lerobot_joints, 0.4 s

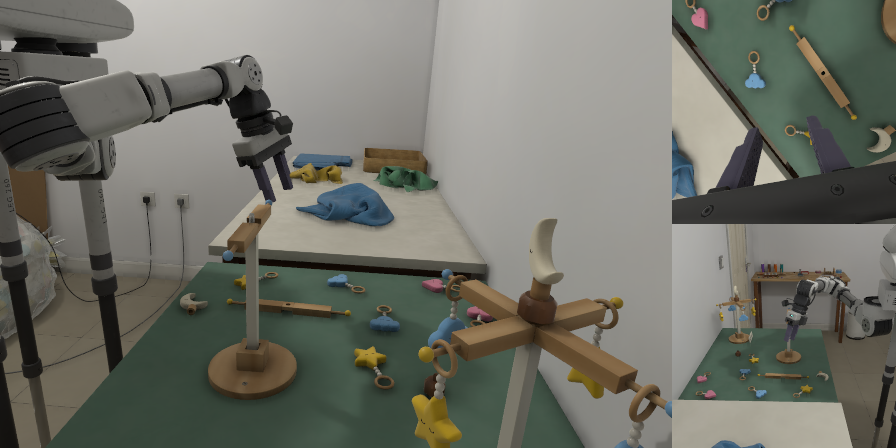R joints 60 102 -66 134 -78 84 96, 606 94 240, 26 19 -95, -28 -92 -27, 48. Torso joints 578. Base. Camera 913 -747 456, -21 93 -30, 97 23 5
{"j1.pos": 60.4, "j2.pos": 101.6, "j3.pos": -66.3, "j4.pos": 133.8, "j5.pos": -77.6, "j6.pos": 83.9, "j7.pos": 96.1, "grip.pos": 44, "t1.pos": 577.5, "forward.pos": 0.0, "left.pos": 0.0, "turn_left.pos": 0.0}

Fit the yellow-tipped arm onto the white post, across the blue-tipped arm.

{"j1.pos": 63.0, "j2.pos": 98.4, "j3.pos": -77.2, "j4.pos": 140.8, "j5.pos": -91.6, "j6.pos": 80.7, "j7.pos": 82.5, "grip.pos": 44, "t1.pos": 577.5, "forward.pos": -0.2, "left.pos": 0.1, "turn_left.pos": 0.0}
